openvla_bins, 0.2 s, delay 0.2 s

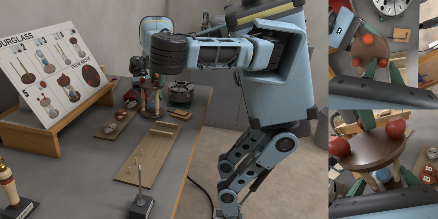R -62 -46 1126, 35 80 -49, -92 18 -35, 88. L -30 -114 1032, -1 88 48, 76 32 -57, 35. Base. Camera 559, 1 -88 -47

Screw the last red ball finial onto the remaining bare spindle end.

128 128 128 128 128 128 187 128 128 128 128 126 127 32 128 128 128
